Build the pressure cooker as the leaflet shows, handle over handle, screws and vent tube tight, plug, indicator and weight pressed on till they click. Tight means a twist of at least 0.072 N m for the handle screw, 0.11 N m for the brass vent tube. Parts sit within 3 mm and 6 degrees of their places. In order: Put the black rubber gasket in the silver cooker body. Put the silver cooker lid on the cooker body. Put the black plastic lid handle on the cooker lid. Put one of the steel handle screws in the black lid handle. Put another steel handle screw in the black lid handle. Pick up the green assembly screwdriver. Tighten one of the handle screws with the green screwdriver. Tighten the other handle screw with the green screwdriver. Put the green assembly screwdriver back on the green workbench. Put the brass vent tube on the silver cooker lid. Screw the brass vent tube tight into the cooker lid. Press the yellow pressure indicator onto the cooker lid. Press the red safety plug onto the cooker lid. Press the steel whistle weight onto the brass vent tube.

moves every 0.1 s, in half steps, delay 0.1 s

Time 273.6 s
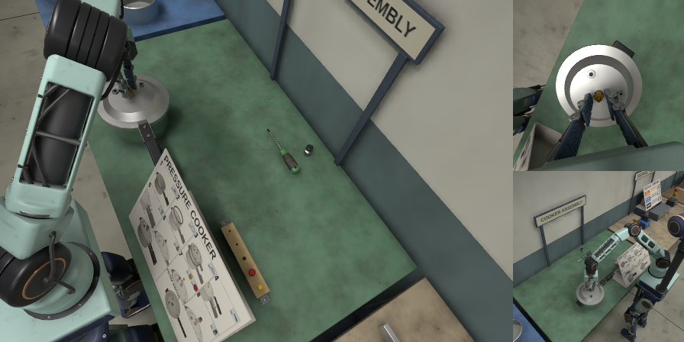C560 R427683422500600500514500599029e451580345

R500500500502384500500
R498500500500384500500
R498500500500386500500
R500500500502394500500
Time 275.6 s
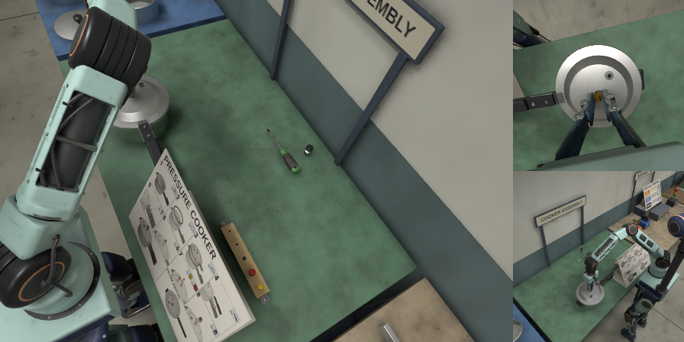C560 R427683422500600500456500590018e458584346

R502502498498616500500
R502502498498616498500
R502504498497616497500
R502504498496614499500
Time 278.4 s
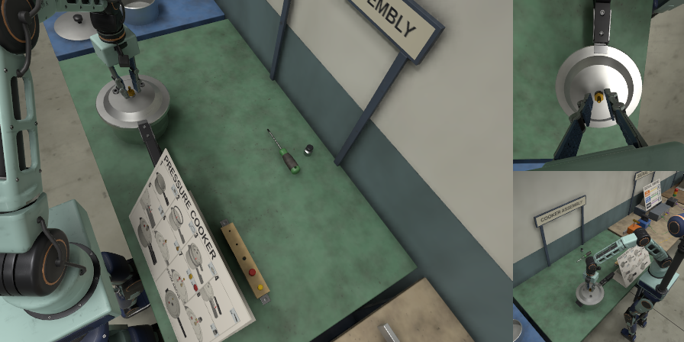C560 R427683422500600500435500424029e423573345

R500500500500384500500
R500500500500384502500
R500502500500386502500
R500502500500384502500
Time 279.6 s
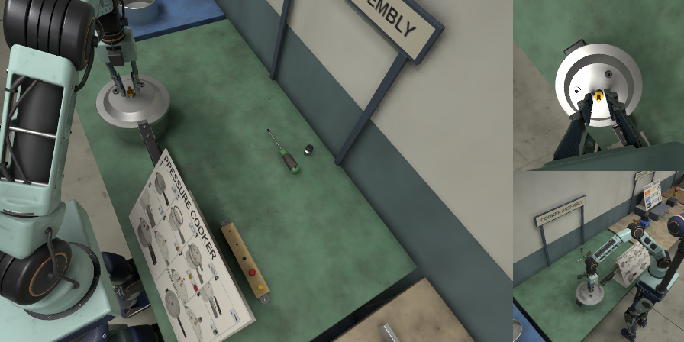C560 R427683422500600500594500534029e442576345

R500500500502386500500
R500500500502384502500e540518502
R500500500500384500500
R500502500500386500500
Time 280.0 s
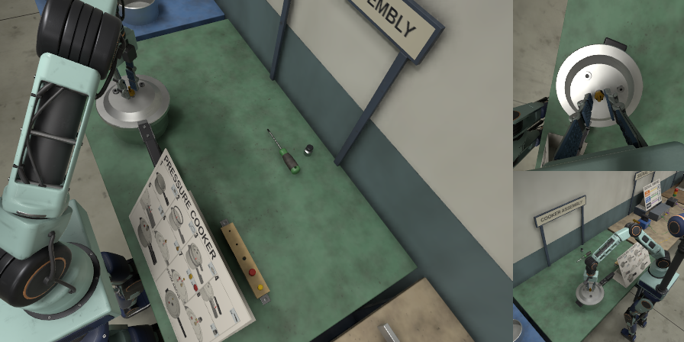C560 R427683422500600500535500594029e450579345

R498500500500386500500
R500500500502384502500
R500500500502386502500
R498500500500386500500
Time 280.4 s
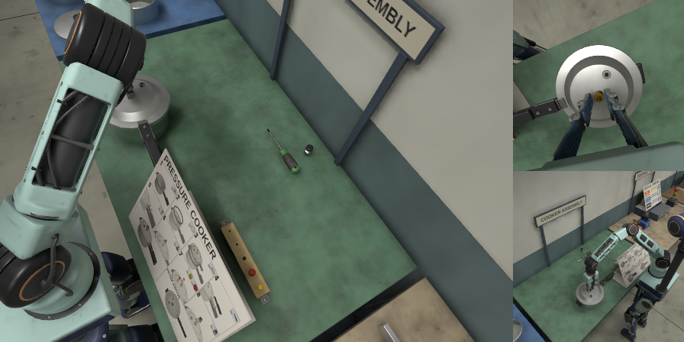C560 R427683422500600500451500587029e457583346

R498500500500392500500
R500502500500432500500e522520503
R502500500500476500500
R498500500
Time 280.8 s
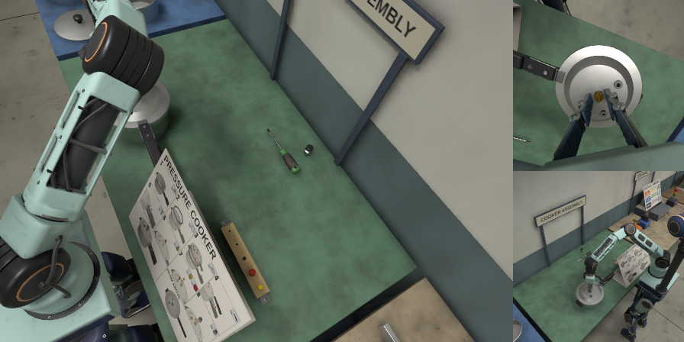C560 R427683422500600500409501542029e462588346

hold
hold
hold
R500500500500500500471
hold
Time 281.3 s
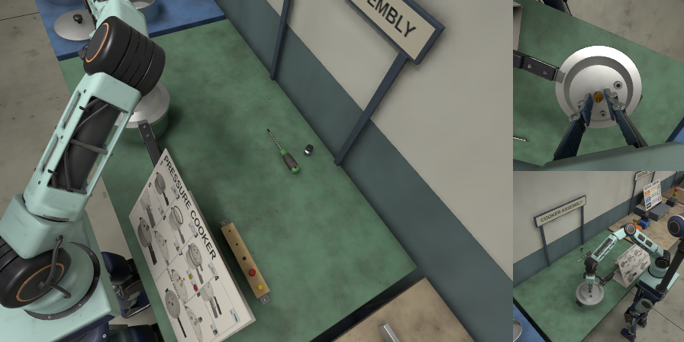C560 R427683422500600500409501542029e462588347

hold
hold
hold
hold
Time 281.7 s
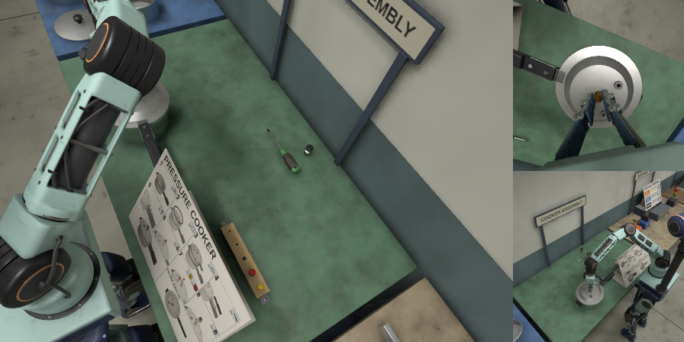C560 R427683422500600499409501542018e462588347

R500502500500512500500
R500502500500534500500
R500504500500562500500
R500506500500584500500
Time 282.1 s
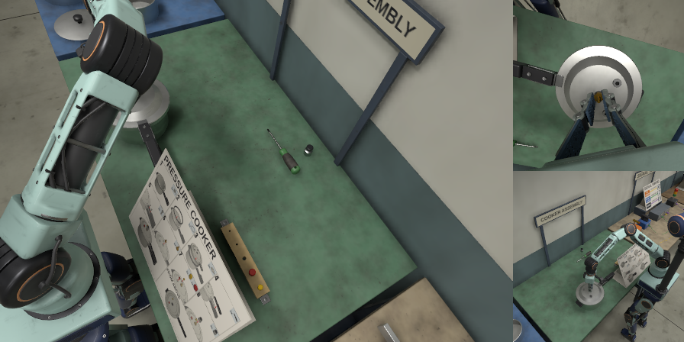C560 R427683422500600500415500552018e461587346

R502506500500596500500
R502508500498602500500
R502508498498588500500
R502508498498560498500
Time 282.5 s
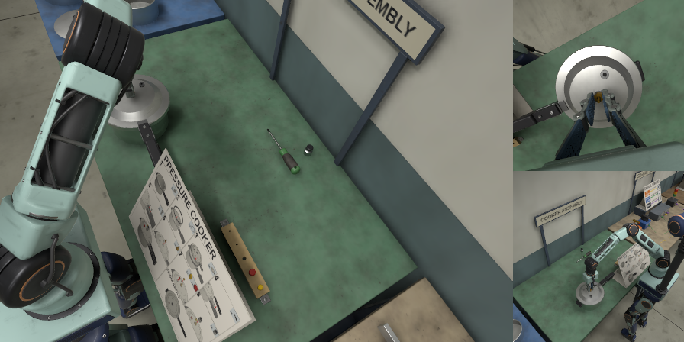C560 R427683422499600500475500597018e456583346

R502508498498540500500
R502510498498536500500
R503510497498534500500
R503510497498534500500
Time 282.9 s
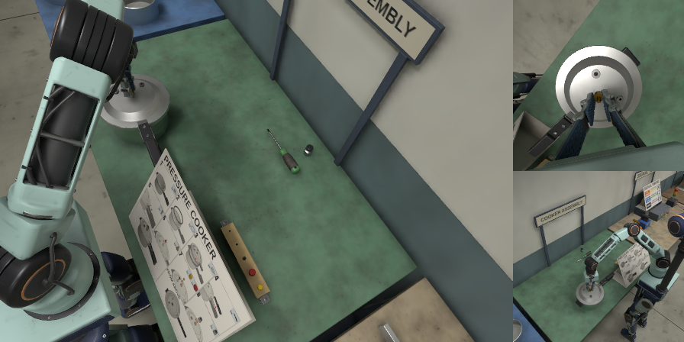C560 R427683423499600500507500600018e453581346

R503510496498538500500
R503512497498548500500
R503512497498554500500e491500502
R503512497498556500500
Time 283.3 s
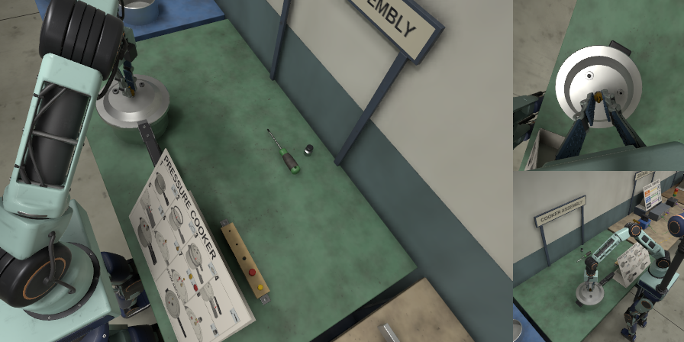C560 R427683423499600501538499592018e451579345

R503514496496556499500
R503514495496554499500
R503514495498554500500
R503514495496556499500
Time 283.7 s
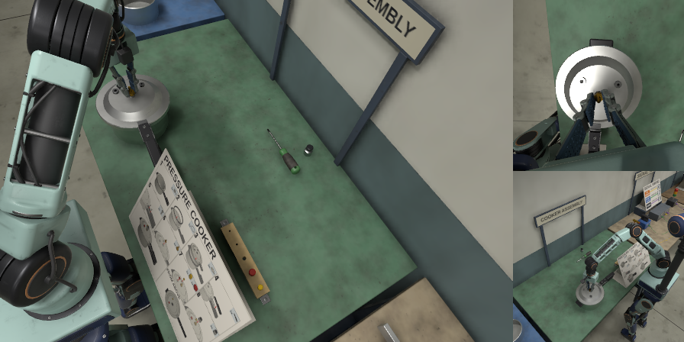C560 R427683423499600501572499569018e448578345

R503514495496556499500
R503514495496556499500
R501514494496554499500
R501514494498556500500
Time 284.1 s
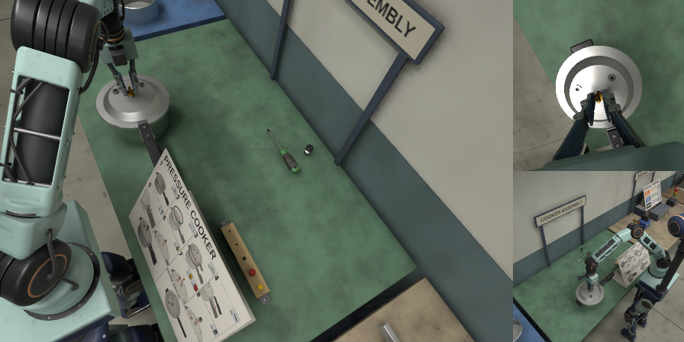C560 R427683423500600501594500534018e444577345

R501514494498556500500
R501514494496554499500
R501514494496556499500
R501514494496556501500
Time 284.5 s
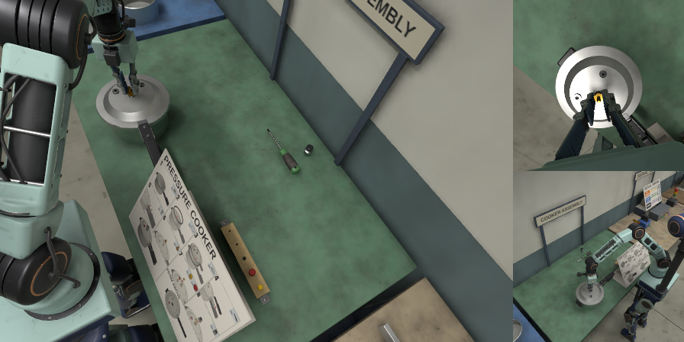C560 R427683423500600501600500493018e440575345

R501514494498548502500
R500500502500498500500
hold
hold
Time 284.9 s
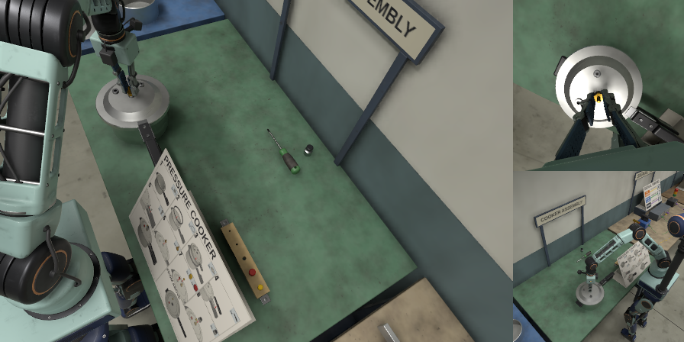C560 R427683423500600501597500477018e438575345

hold
hold
R502506500498498500500
R502510500498500500500
R502512500498510500500
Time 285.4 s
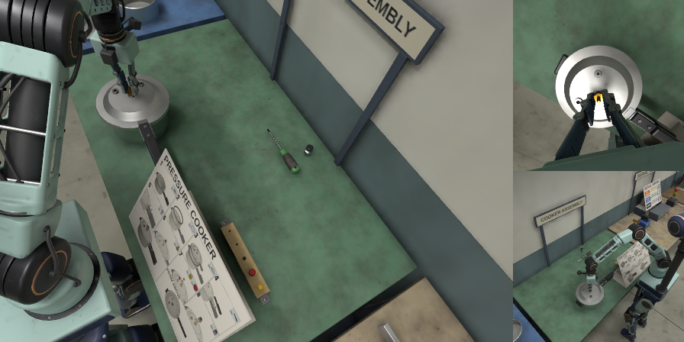C560 R427683423500600501598500478018e439575345

R502512500498520500500
R502512500498526500500
R502512500498526500500
R502512500498516500500
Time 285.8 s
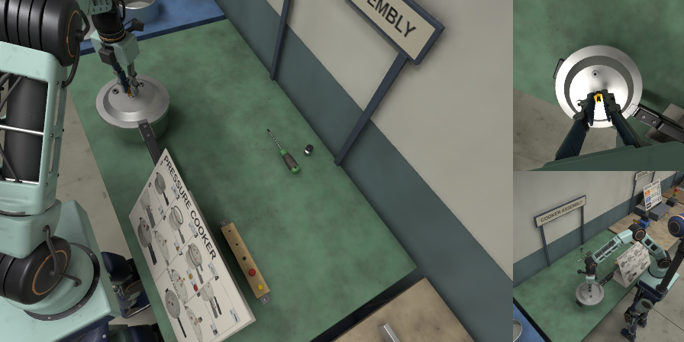C560 R427683423500600500594500465018e438575345

hold
hold
R502506500
R502502500
hold
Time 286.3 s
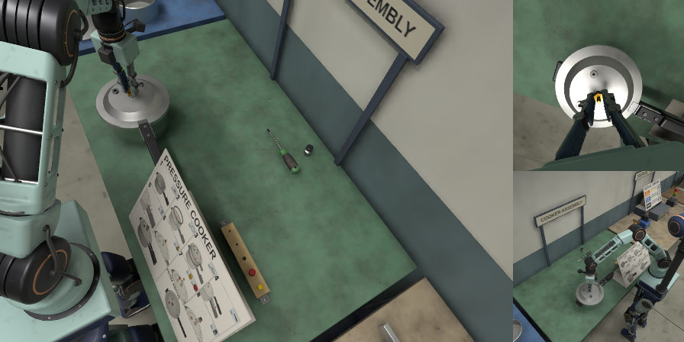C560 R427683423500600500592500461018e437575345

R500500500500502498512
hold
hold
R500502500
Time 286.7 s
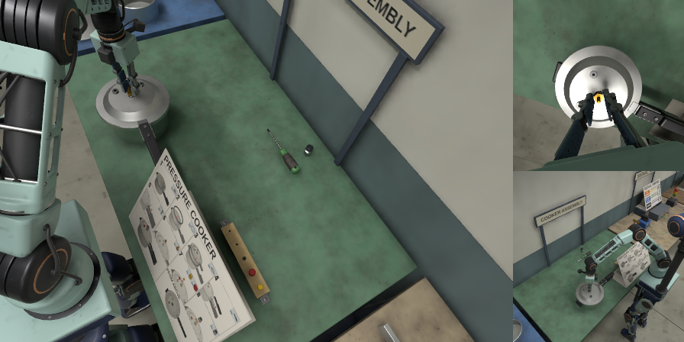C560 R427683423500600500592500460023e437575345

hold
hold
hold
R500492500
R500484500
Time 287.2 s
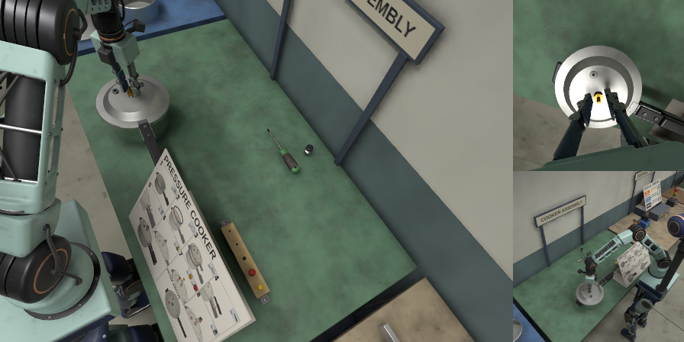C560 R427683423501600500592500460030e437575345

R507472495
R519462490500496502510
R543458479500492502500
R567462465500490500500
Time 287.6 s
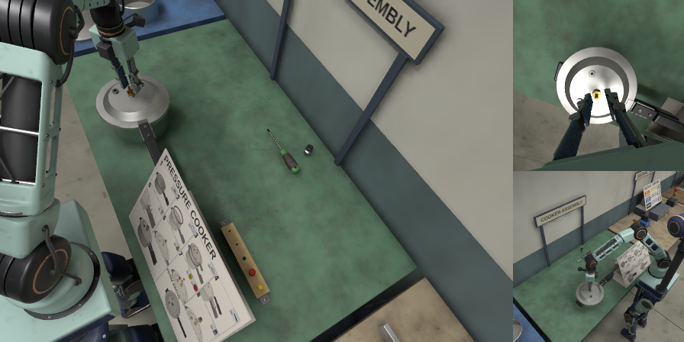C560 R429677422500600500592500461031e437572342

R584474450500486500500
R597488439500482500500
R604506432498482500500
R603518430498482500500
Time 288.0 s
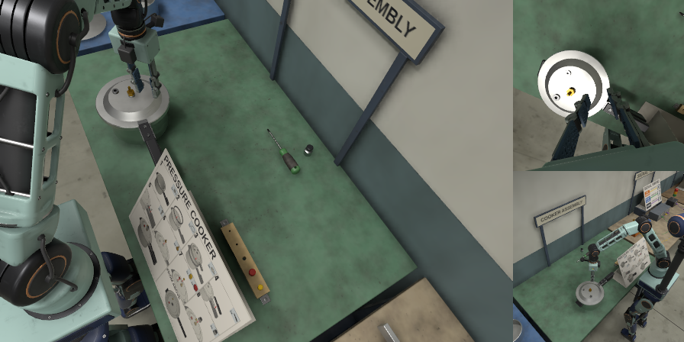C560 R446672412500600501596500471040e444566332

R597524428500482500500
R596528422500480500500
R593528419498480500500
R590528415498482500500
